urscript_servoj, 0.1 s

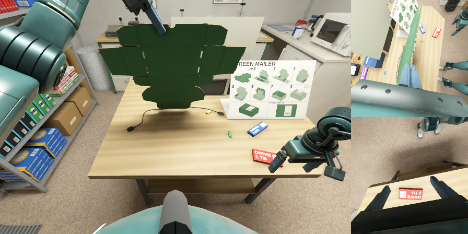R joints 64 83 -79 120 -100 79 -143, 349 -370 113, 0 0 -100, -1 100 0, 105. L joints 98 5 -40 41 74 -102 124, 620 43 452, 18 -49 -85, -98 -1 -20, 3. Torso joints 477. Base. Head 0 43. Camera 112 0 560, 73 0 -68, 0 -100 0
servoj([1.1187, 1.4508, -1.3706, 2.0954, -1.7443, 1.3778, -2.5008]) # right
rq_move(11) # right
servoj([1.7040, 0.0863, -0.7017, 0.7206, 1.2909, -1.7799, 2.1578]) # left
rq_move(249) # left
set_torso([0.477])
set_base([0.000, 0.000, 0.0000])
set_head([-0.0004, 0.7494])

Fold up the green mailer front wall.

servoj([1.7025, 0.0881, -0.7014, 0.7239, 1.2902, -1.7789, 2.1584]) # left
rq_move(254) # left
